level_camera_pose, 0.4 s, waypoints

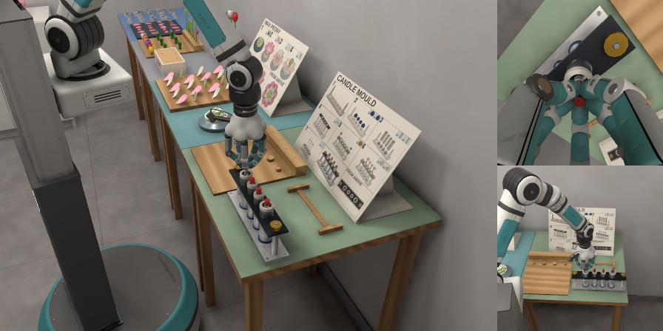R -8 644 961, 1 100 0, 97 -1 23, 7, tips 0 -13 146, 11 -4 146, 7 9 147, -7 9 147, -12 -4 146. Camera 799, 0 56 83, 100 0 0
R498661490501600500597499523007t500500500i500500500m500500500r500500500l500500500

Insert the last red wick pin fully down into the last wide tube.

R498666490500600500597500523000t500509495i489504493m494490494r507490493l512504493
